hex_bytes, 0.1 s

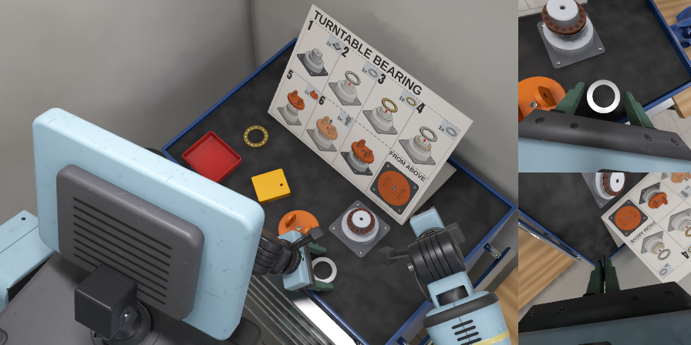R 267 1137 440, 22 82 53, -42 -41 81, 5. L 61 1317 430, 59 80 9, 15 0 -99, 73. Base. Camera 1332, -5 89 45, 100 6 0

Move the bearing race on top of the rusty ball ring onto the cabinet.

800800800800800800FF18298017C580080080056F800800800
